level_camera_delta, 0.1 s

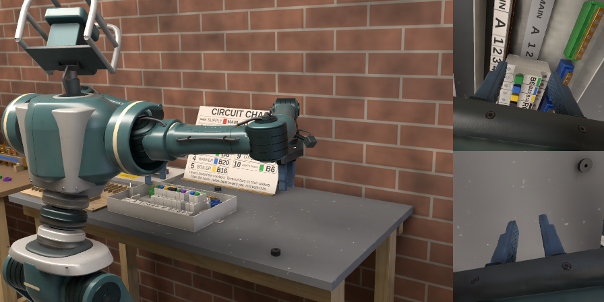R 153 425 1392, 0 100 0, -58 0 -82, 30. L -247 468 1648, 0 100 -1, 58 1 81, 58. Base. Camera 569, -1 23 97, 100 3 0

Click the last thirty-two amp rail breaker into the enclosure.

R500500500 L456492520500500500500
